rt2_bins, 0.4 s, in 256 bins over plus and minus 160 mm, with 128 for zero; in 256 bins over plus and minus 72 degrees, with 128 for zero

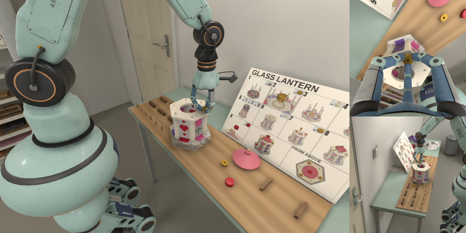R 407 -156 174, 0 0 -100, -97 -23 0, 19, tips 0 -17 147, 15 9 146, -15 9 146. Base. Camera 28 -536 513, 44 69 -58, 81 -58 -7

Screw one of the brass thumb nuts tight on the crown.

0 128 128 127 127 127 148 203 128 118 131 137 134 131 118 135 132 128 128 128
